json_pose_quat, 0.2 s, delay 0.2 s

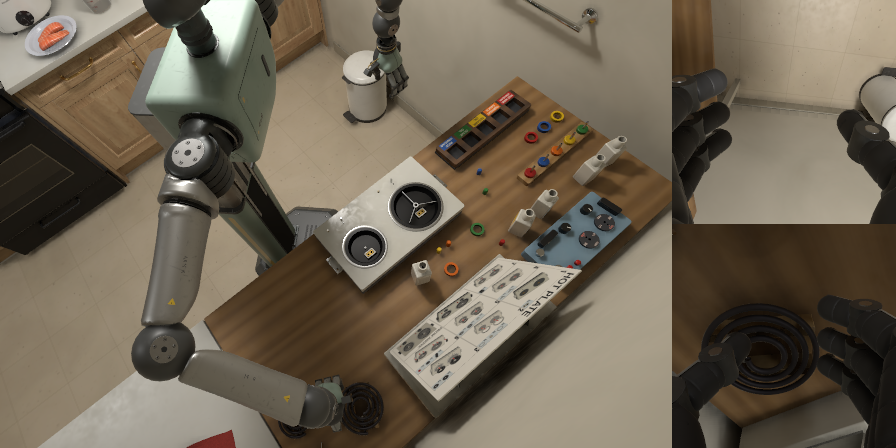R 338 -643 104, 1 2 -100, -34 94 1, 45, tips 0 -32 145, 23 30 146, 0 30 146, -23 31 147. L 393 342 185, 0 0 -100, -75 66 0, 73, tips 0 46 145, 23 -45 147, 0 -45 147, -23 -45 147. Base. Camera 484 -598 1204, -17 38 -91, 98 13 -13
{"right": {"position": [0.338, -0.643, 0.104], "rotation": [0.008, -0.174, 0.985, 0.007], "gripper": 0.045, "thumb": [0.000, -0.032, 0.145], "index": [0.023, 0.030, 0.146], "middle": [0.000, 0.030, 0.146], "ring": [-0.023, 0.031, 0.147]}, "left": {"position": [0.393, 0.342, 0.185], "rotation": [0.000, -0.410, 0.912, 0.001], "gripper": 0.073, "thumb": [0.000, 0.046, 0.145], "index": [0.023, -0.045, 0.147], "middle": [0.000, -0.045, 0.147], "ring": [-0.023, -0.045, 0.147]}, "base": [0.000, 0.000, 0.000]}

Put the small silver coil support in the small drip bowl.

{"right": {"position": [0.309, -0.755, 0.101], "rotation": [0.003, -0.269, 0.963, 0.004], "thumb": [0.000, -0.033, 0.145]}, "left": {"gripper": 0.074, "thumb": [0.000, 0.047, 0.145]}}
